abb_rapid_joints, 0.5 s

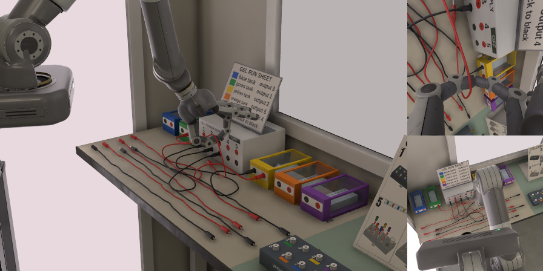R joints -26 42 -5 129 18 -25 9, 570 162 922, 52 8 -85, 84 12 53, 0, tips 0 -11 159, 30 120 161, 0 7 162, -30 120 161. Torso joints 889. Base. Camera 293 -1493 1590, 13 92 -36, 99 -14 -1
MoveAbsJ [-25.8,41.7,-5.1,128.8,17.7,-25.1,9.2], vmax, fine, tool0;
g_MoveTo 0.0;
Set_thumb [0.0,-10.7,159.3];
Set_index [30.3,119.8,161.0];
Set_middle [0.0,7.2,162.1];
Set_ring [-30.3,120.1,161.0];
Set_torso [888.9];
Set_base [0.0,0.0,0.0];

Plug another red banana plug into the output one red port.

MoveAbsJ [-30.4,30.7,-6.0,134.5,17.8,-23.7,5.8], vmax, fine, tool0;
Set_thumb [0.0,-5.4,156.1];
Set_index [30.3,105.2,171.0];
Set_middle [0.0,-2.8,156.9];
Set_ring [-30.3,105.1,171.5];
